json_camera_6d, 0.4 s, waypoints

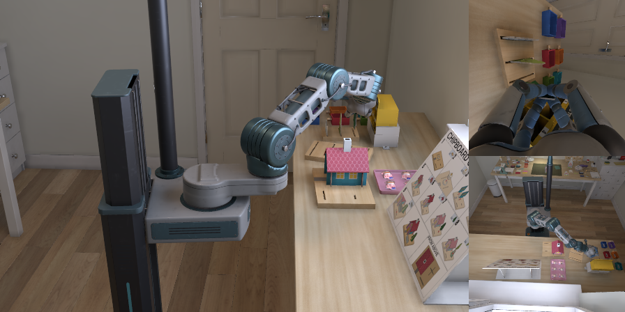R 450 -178 2094, 8 17 98, 72 -69 6, 2, tips 0 -11 156, 11 0 156, 0 11 157, -11 0 156. Base. Camera 856, -2 -91 -42
{"arm": {"position": [0.450, -0.178, 2.094], "rotation": [-0.686, -0.705, 0.179, 0.723, -0.688, 0.061], "gripper": 0.002, "thumb": [0.000, -0.011, 0.156], "index": [0.011, 0.000, 0.156], "middle": [0.000, 0.011, 0.157], "ring": [-0.011, 0.000, 0.156]}, "base": [0.000, 0.000, 0.000]}

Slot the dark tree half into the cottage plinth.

{"arm": {"position": [0.423, -0.163, 1.949], "rotation": [-0.687, -0.705, 0.178, 0.723, -0.687, 0.071], "gripper": 0.000, "thumb": [0.000, 0.009, 0.143], "index": [-0.019, 0.000, 0.133], "middle": [0.000, -0.022, 0.131], "ring": [0.020, 0.000, 0.133]}, "base": [0.000, 0.000, 0.000]}
